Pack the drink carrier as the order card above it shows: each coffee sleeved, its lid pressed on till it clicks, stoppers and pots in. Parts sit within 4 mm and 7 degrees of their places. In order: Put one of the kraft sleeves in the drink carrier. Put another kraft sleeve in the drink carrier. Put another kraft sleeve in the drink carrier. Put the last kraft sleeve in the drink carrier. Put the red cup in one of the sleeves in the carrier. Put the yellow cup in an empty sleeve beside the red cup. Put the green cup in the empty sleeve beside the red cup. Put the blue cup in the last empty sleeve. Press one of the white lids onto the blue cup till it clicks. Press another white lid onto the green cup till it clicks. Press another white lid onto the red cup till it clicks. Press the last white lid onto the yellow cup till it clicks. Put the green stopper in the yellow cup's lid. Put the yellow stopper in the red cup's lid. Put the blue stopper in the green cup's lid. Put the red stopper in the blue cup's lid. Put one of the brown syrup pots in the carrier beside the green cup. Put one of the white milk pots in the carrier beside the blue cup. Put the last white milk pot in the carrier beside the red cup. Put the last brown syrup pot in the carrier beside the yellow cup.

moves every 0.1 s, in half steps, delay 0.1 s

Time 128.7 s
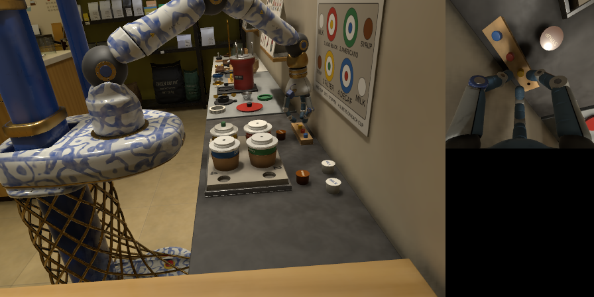C526 R560598509506600500447503585026t500479647i518511647m482510646e492495479

hold
hold
R500516500
R499530502
R499528502
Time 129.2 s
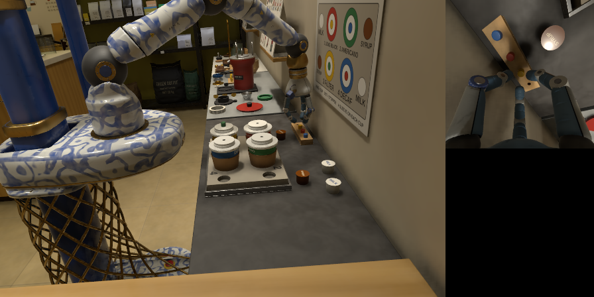C526 R560599509507600500447503585026t500479647i518511647m482510646e493496479

R500518500
hold
R500502500
hold
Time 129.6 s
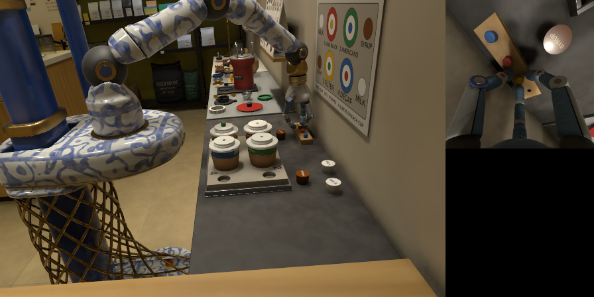C526 R560604509506600500448503585026t500479647i518511647m482510646e494498480

hold
Rt500505500i495497500m504498500
hold
Rt500505500
Rt500505500i495497500m504498500
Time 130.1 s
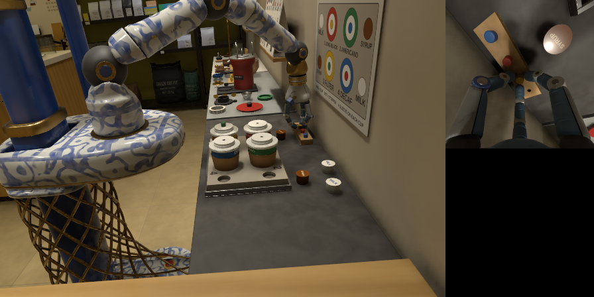C526 R560604509507600500448503585019t500483647i515509647m484509646e494498480

Rt500505500i495497500m504498500
Rt500505500i495497500m504498500
Rt500501500i499499499m504498500
Rt500503498i495497497m504498498
